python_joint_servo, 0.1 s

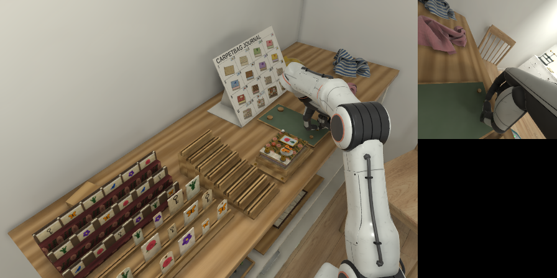R joints 42 32 77 -65 89 77, 446 -531 828, 0 0 -100, -68 -73 0, 0, tips 24 53 154, 26 79 156, 9 62 92, -14 58 82, -31 58 74. Torso joints 326. Base. Camera 92 474 1634, 52 -56 -65, -75 -66 -3
arm.servo_j([0.737, 0.567, 1.352, -1.129, 1.551, 1.336])
arm.gripper.move(0.000)
arm.move_thumb(0.024, 0.053, 0.154)
arm.move_index(0.026, 0.079, 0.156)
arm.move_middle(0.009, 0.062, 0.092)
arm.move_ring(-0.014, 0.058, 0.082)
arm.move_little(-0.031, 0.058, 0.074)
torso.move(0.326)
base.move(0.000, 0.000, 0.000)

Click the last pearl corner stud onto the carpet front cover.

arm.servo_j([0.738, 0.566, 1.351, -1.129, 1.552, 1.334])
arm.move_thumb(0.026, 0.063, 0.150)
arm.move_index(0.028, 0.070, 0.151)
arm.move_middle(0.009, 0.063, 0.090)
arm.move_ring(-0.015, 0.059, 0.080)
arm.move_little(-0.030, 0.058, 0.073)
